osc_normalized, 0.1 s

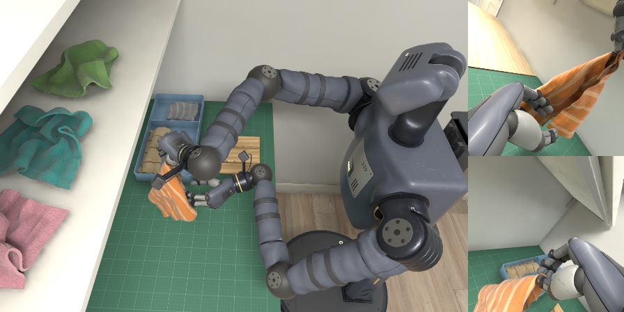R 632 -6 1132, 26 -28 -93, 57 -73 38, 0, tips 17 42 123, 23 56 125, 7 54 125, -10 43 56, -22 42 51. L 587 -19 970, 91 -31 -26, -32 -95 0, 25, tips 15 -27 125, 23 -67 126, 6 -67 126, -10 -40 66, -21 -40 59. Base. Camera 425 547 1840, 3 -63 -78, -100 -5 0

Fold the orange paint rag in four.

[0.000, 0.000, 0.000, 0.000, 0.000, 0.000, 1.00, 0.000, 0.000, 0.000, 0.000, 0.000, 0.000, 0.000, 0.000, 0.000, 0.000, 0.000, 0.000, 0.000, 0.000, 0.000, 0.028, -0.005, -0.008, 0.001, 0.001, -0.014, 0.48, 0.000, 0.000, 0.000, 0.000, 0.000, 0.000, 0.000, 0.000, 0.000, 0.000, 0.000, 0.000, 0.000, 0.000, 0.000, 0.000, 0.000, 0.000]
